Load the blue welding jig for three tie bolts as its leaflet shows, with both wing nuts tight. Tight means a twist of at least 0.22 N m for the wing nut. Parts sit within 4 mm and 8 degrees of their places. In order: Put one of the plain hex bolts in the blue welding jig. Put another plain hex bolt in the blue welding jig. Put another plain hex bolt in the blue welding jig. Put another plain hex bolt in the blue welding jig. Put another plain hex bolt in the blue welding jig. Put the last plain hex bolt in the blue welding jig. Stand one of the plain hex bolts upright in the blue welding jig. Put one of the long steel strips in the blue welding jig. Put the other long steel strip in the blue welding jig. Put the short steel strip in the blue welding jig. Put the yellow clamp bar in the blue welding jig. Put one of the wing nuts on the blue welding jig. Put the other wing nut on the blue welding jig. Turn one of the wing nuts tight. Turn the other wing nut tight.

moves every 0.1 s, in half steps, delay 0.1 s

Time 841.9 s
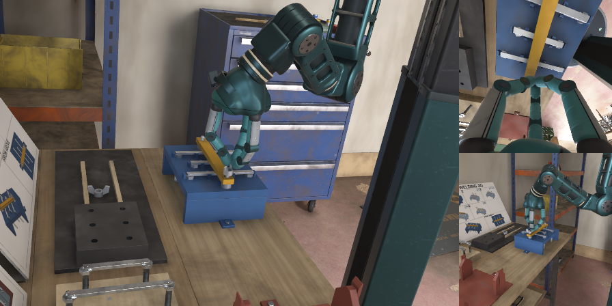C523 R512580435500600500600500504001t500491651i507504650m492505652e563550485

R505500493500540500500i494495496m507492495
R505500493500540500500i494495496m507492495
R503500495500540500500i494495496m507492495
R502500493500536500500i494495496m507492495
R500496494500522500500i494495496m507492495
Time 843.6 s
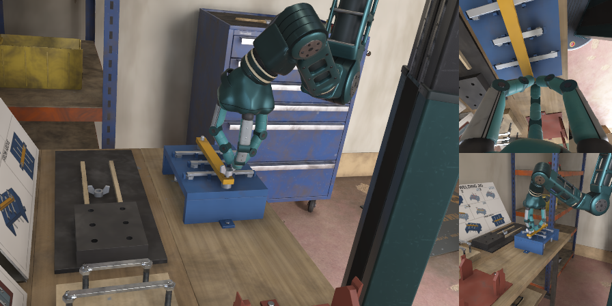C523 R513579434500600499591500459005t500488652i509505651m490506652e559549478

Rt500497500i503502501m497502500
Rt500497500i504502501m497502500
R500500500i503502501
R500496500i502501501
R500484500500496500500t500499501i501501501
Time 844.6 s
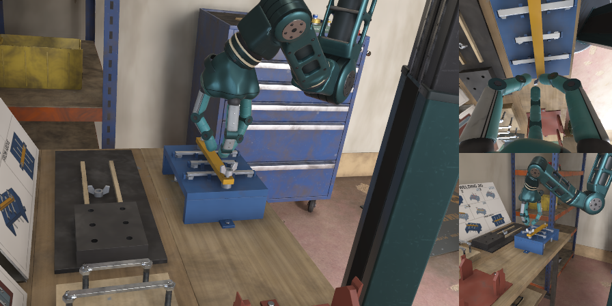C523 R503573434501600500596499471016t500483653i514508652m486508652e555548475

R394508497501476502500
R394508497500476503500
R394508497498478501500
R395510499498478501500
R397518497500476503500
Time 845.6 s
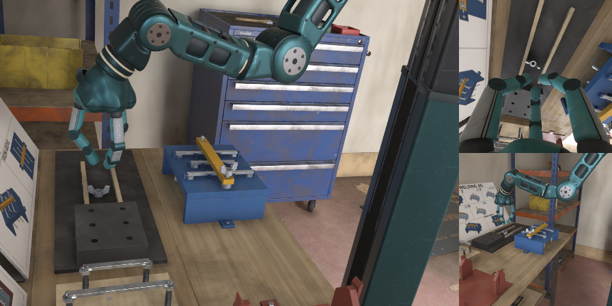C523 R455587433501600500599499516016t500483653i514508652m486508652e529539468

R502516499
hold
hold
hold
R493508501
R483518502
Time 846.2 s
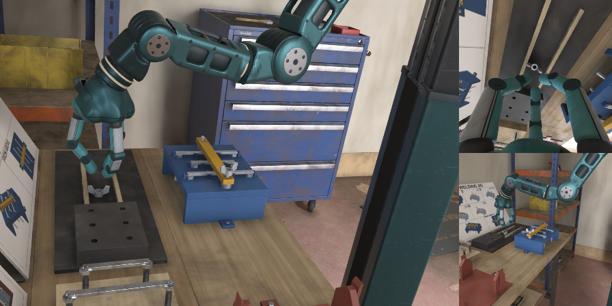C523 R455590433500600500598500519016t500483653i514508652m486508652e529539469

R476526503
R471530504
R479530503
R489524502
R498520501
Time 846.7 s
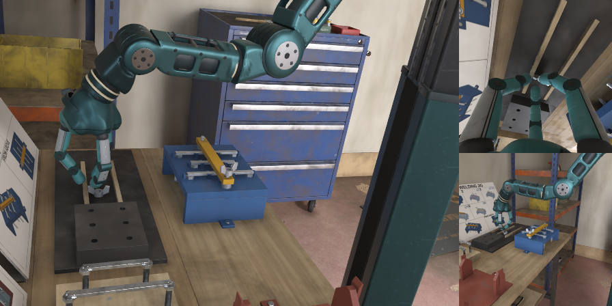C523 R449596433500600500598500519016t500483653i514508652m486508652e525537468

R500516500
hold
R500502500
hold
Rt500506500i496498500m503498501
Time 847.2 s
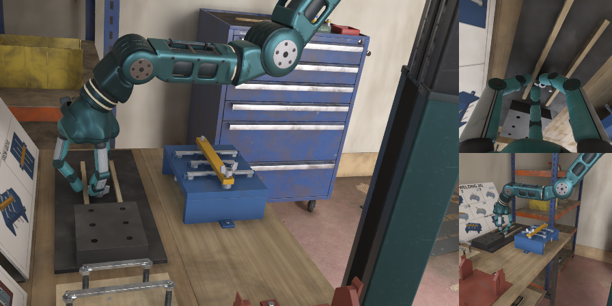C523 R449600434500600500598500519016t500483653i514508652m486508652e524536468

hold
Rt500506500i495497500m504498500
Rt500503499i497498499m503498499
Rt500506497i493496496m507496496
Rt500501500i499499500m502499500
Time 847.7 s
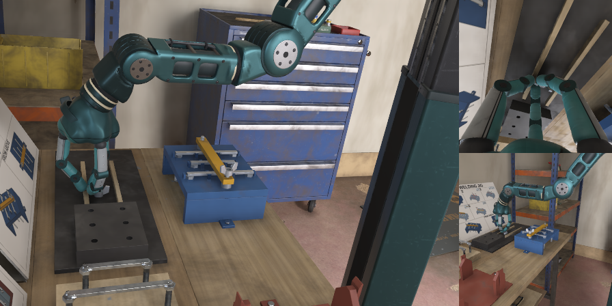C523 R449600434500600500598500519005t500490652i509505652m490506652e524536468

R500496500
R500488500t500503499i496498498m504498498
R500476500t500507496i491495494m509495494
R500462500t500505497i493496496m507496496
R500448500500502500500t500502499i496497498m504498498
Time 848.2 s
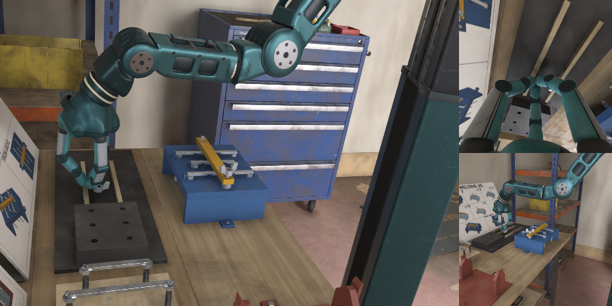C523 R449596434500600500598500519001t500492651i508505651m492505652e525536468

R500432500500504500500t500503498i494497497m506497497
R504422502499508498500t500504498
R511422509499510498500
R527432522502510499500i493496496m507496496
R548448540502510499500
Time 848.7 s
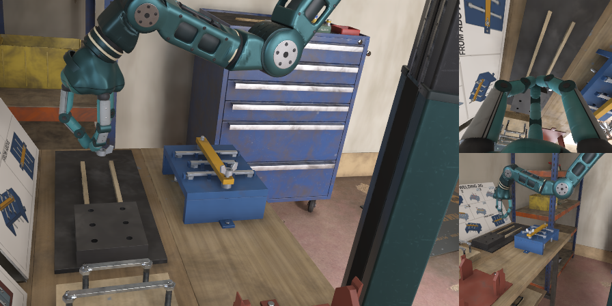C523 R451577435500600499599500513001t500492651i508505652m491505652e524536468

R567468553502510499500
R581486562502510499500
R586498565502508499500
R586502568502508499500
R586504568500510497500
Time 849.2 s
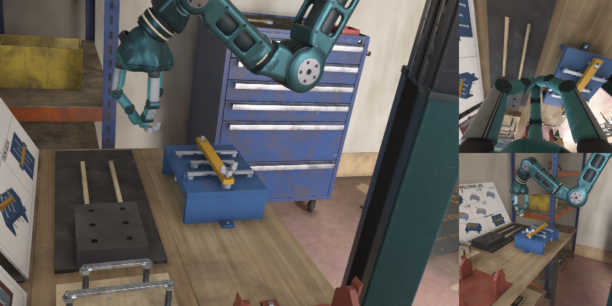C523 R471571450499600500600501505001t500492651i508505652m491505652e538544476

R586502568500510497500
R579502563502508499500
R570502556502506499500
R554508541502506499500
R530516522
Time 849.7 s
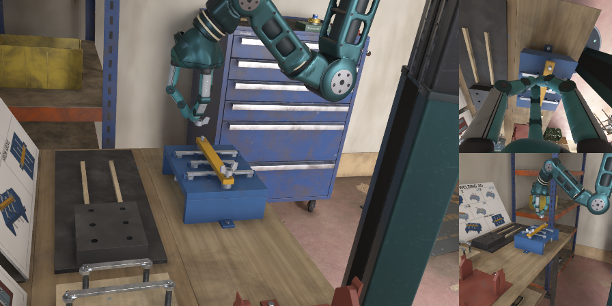C523 R492571466500600499600500497001t500492651i508505652m491505652e558550487

R511516509
R503510503
hold
hold
hold
R497508505
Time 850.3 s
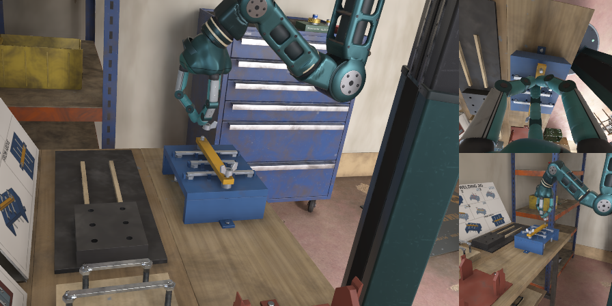C523 R494574468500600500600500496001t500492651i508505652m491505652e564550489

R494516508
R492520509
R495520510
R497516505
R500512503
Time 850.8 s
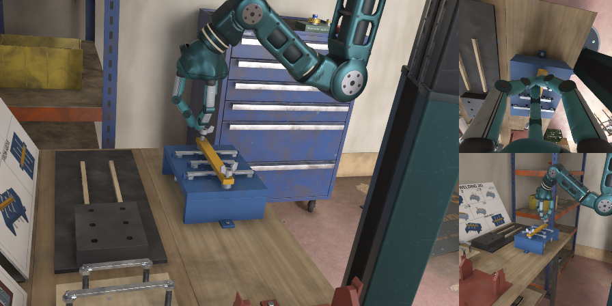C523 R493578470500600500600500496001t500492651i508505652m491505652e565550490

R498508501
R499504498
R500502497
R502500499
R501500502
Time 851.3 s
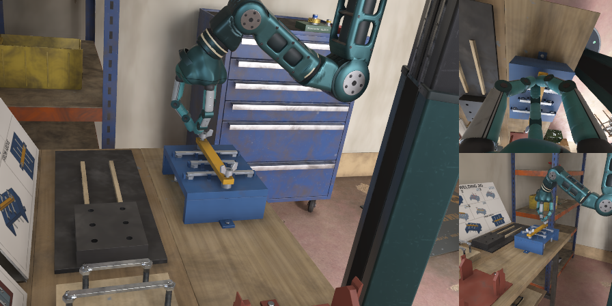C523 R493580470500600500600500496001t500492651i508505652m491505652e566550490

hold
R501502502
R500504500500502500500
R501504502500516500500
R502502506500532500500
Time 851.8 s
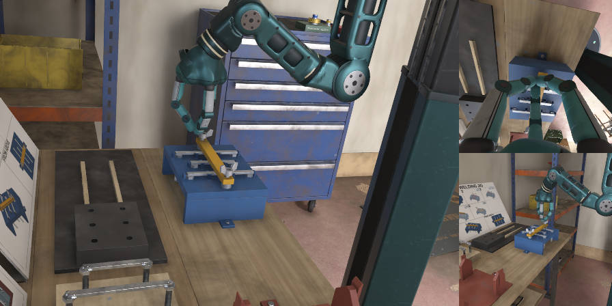C523 R492580470500600500600500496001t500491652i508505652m492505652e566550490

R504500507500538500500
R504500507500540500500
R505500506500540500500
R505500506502540499500
R505500506502538499500
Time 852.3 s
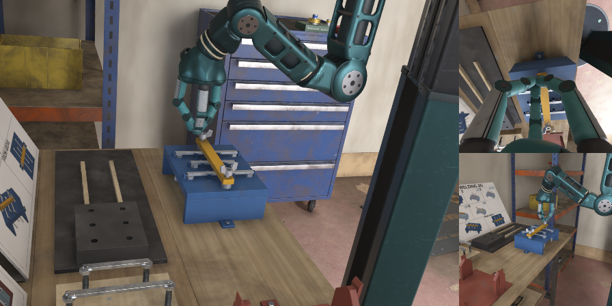C523 R493580472499600499593500463001t500491652i508504651m492505652e565550490

R504500505502536499500
R504496505500524500500
R504492502
hold
hold
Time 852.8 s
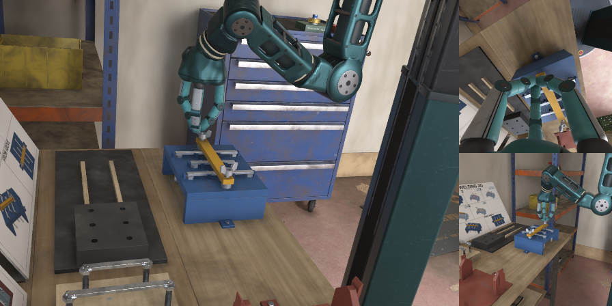C523 R493580473500600500581500441002t500491652i508504652m491505652e562550488

hold
Rt500502499i497498498m503498498
Rt500501500i501500500m501500500
Rt500499500m499500500
Rt500498500i501501500m499501500
Rt500498499i502501500m498501499
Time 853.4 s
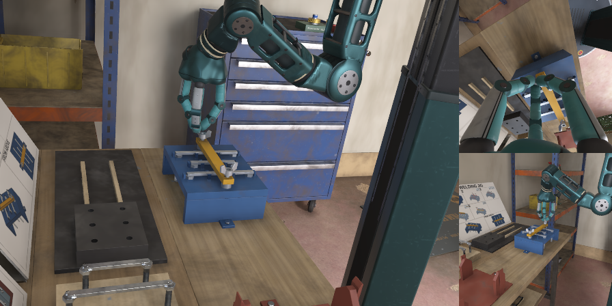C523 R494579473500600500581500441005t500490653i509505652m490506653e562550488

Rt500498499i503502500m498501499
Rt500495500i504502500m496502500
Ri504502501
hold
hold
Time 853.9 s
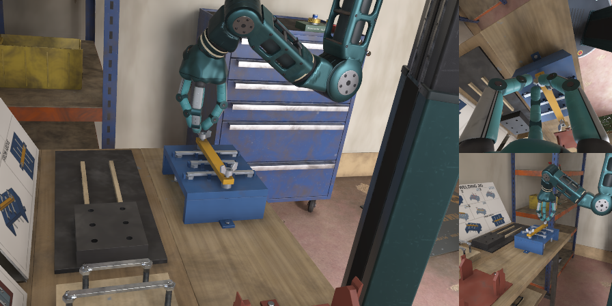C523 R494579473500600500581500441015t500484652i513508652m486508652e562550488

R500496500503496503500i501501500
R500490500506490510500
R502486499507486518500
R505486496510482521500
R505486493511480522500
R502490490510480523500
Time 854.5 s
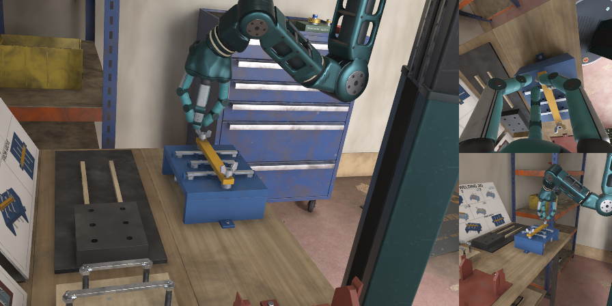C523 R494577472488599505586513450016t500484652i514508652m485509652e567550491

R502494487510480523500
R504498483510480523500
R504500483510482521500
R505500485509484519500
R502500487506488516500
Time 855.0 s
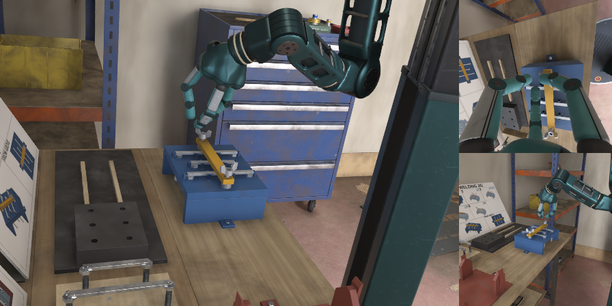C523 R494575469466594511588535469016t500484652i514508652m485509652e575549498

hold
hold
hold
Rt500503500i500500501m500500501
Rt500514500i496498501m504498501
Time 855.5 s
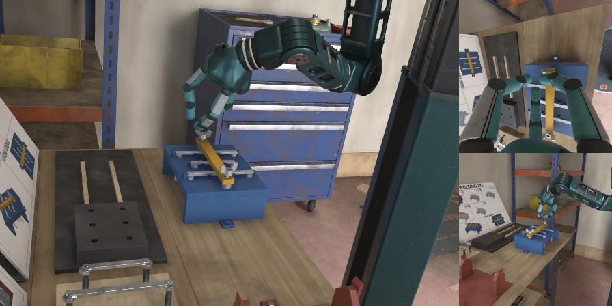C523 R494575467459591512587542474016t500484652i514508652m485509652e577549501

Rt500534494i499499506m501499506
Rt500543486i501500508m500500507
Rt500532485i500500505m496502507
Ri502501503m497502504
Rt500506495i500500501m501499501
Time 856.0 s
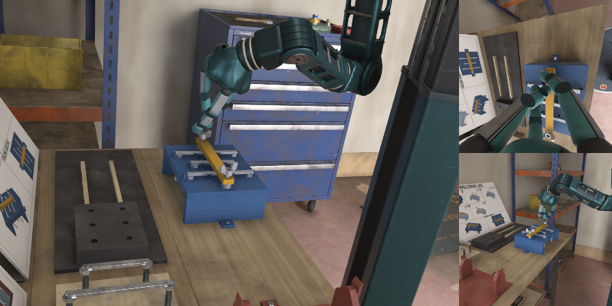C523 R494575467459591512587542474026t500527642i515509661m484510661e577549501

Rt500502499i499500500m504498499
Rt500492506i492496492m511494490
Rt500483511i497498476m505497475
Rt500476512i502501459m497502459
Rt500477509i510506461m491505465
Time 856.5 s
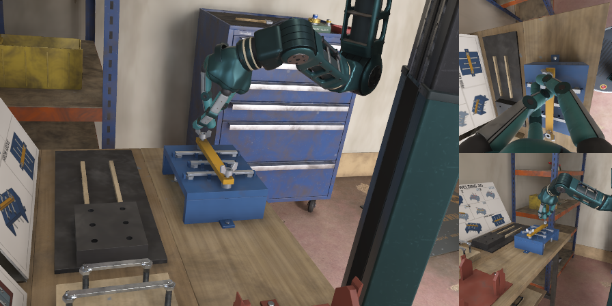C523 R494575467459591512587542474010t500524643i507504652m493504651e577549501

hold
Rt500482510i499500488m499501485
Rt500494502i501501496m498501494
hold
R500506500i501501498
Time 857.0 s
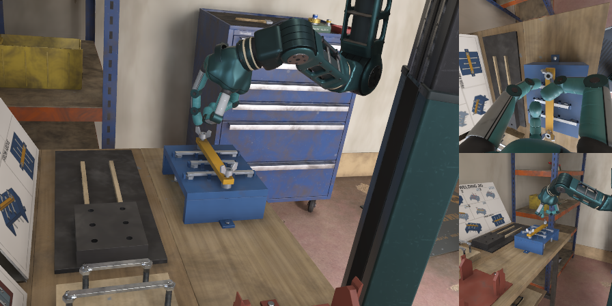C523 R494575467459591512587542474009t500502652i516509614m484509614e577549501

R500516500
R501526502
R501532502
R498526501
R495512507
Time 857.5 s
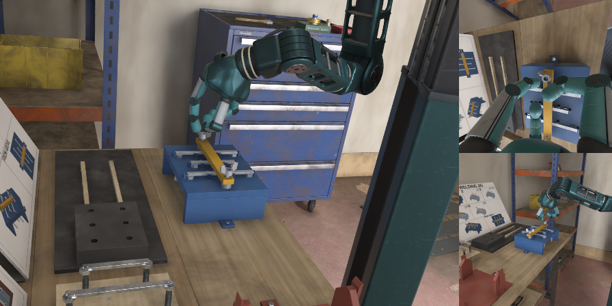C523 R494580467459591512587542474009t500500652i517510612m483510613e578548502

R493502514
R496500520
R503500524
R511500525
R517500522
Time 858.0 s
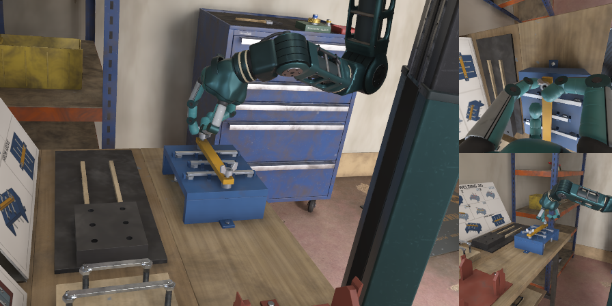C523 R493581471460591511587542474009t500500652i517510612m483510613e581548503

R524500519
R529500509
R530500498502500499500
R525500486t500503499
R520500480t500504498
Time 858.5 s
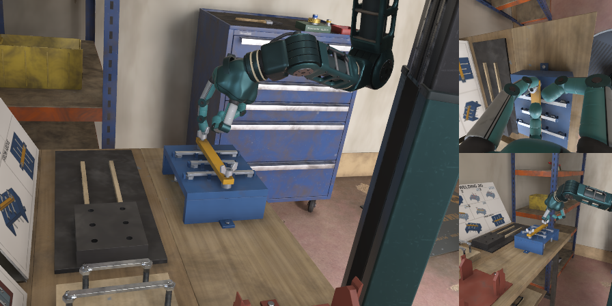C523 R499581474460591512587542474011t500497654i517510612m483510613e585546509

R512500474t500505498
R503500470t500506498
R493500471t500505498
R483500472
R476500479
